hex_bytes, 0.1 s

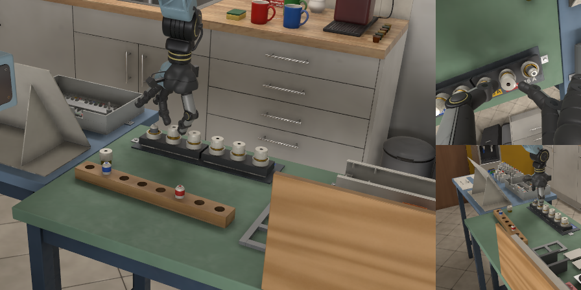R -81 654 1523, -5 100 6, -67 -8 74, 40, tips 0 -32 176, 30 123 158, 0 31 178, -30 120 161. Camera 742, 2 43 90, 100 -5 0

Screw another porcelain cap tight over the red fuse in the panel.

7FF80480C7FB8355B4BD18008008008008008008008008008008147EA
